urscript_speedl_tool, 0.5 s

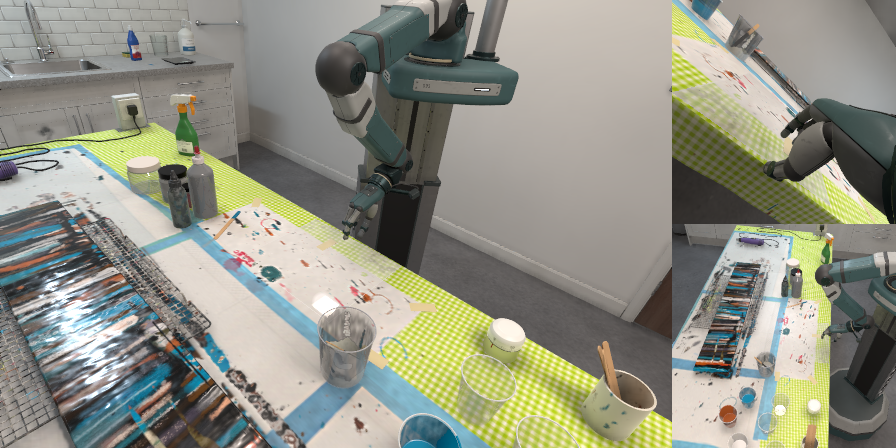R 80 535 802, -24 94 -24, -67 -34 -66, 30, tips 15 16 124, 15 77 125, 6 44 74. Camera 561, 3 53 85, 100 -6 0

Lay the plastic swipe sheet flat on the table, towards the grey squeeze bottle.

speedl(in_tool([0.003, 0.080, -0.055, -0.05, 0.01, -0.02]), a=5)
rq_move(177)
set_thumb([0.000, 0.000, 0.000])
set_index([0.000, 0.000, 0.000])
set_middle([0.000, 0.000, 0.000])
